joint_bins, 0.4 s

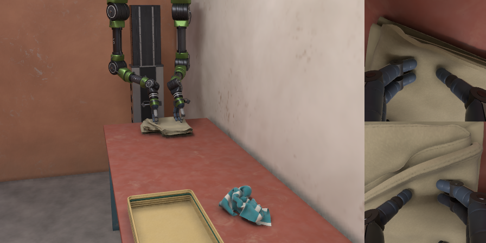R joints -34 -11 91 -30 -51 -124, 401 -50 857, 1 6 -100, -99 13 0, 36, tips 0 -28 146, 12 24 147, -12 25 146. L joints -26 -11 92 -31 -51 -128, 416 108 857, 0 0 -100, 98 21 0, 28, tips 0 25 145, 12 -20 146, -12 -21 146. Torso joints 807. Base. Camera 2726 -570 1539, -92 28 -28, 29 96 0

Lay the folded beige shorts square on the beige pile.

128 127 132 129 125 126 76 128 129 128 128 130 128 128 129 128 128 127 131 129 126 126 59 128 129 129 128 128 128 128 128 128 128 128 128 128
